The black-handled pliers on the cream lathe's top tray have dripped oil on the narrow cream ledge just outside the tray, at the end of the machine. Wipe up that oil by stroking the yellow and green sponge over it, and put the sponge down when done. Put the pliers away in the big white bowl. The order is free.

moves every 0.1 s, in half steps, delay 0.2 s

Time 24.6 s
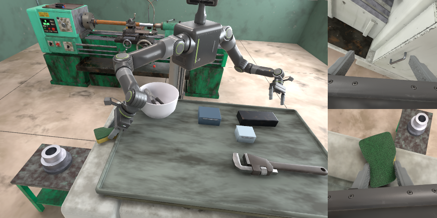C538 R447644388444582489469491595046e454595463 L704677510481559422410457490110e667655608

R495498449500458500500
R497472463498474499500
R503444474
R528434476
R549444478
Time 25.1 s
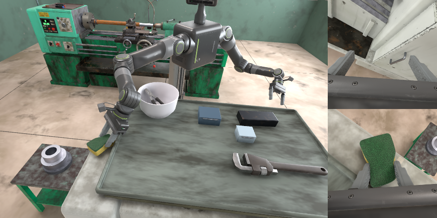C538 R446638375450583473442491581046e456594461 L704677509481559422410457490110e667655608

R539466488
R513488500
hold
R495498506
hold
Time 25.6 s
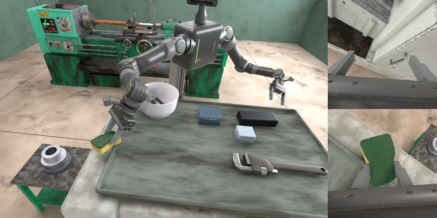C538 R453631371450582473442491581046e461598456 L704677509481559422410457490110e667655608

hold
hold
R510494503500496497500
R517490504501492493500
R530488504500484487500
